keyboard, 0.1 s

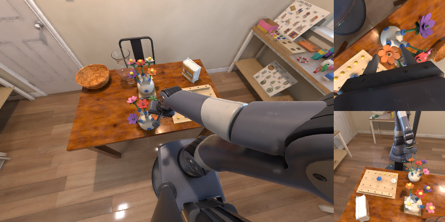R -53 510 276, -32 92 21, -94 -33 4, 64. Base. Head -8 60. Camera 745, 0 86 50, 100 0 0

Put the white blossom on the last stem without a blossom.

> d10 r8 w9 k1 e1 l2 z5
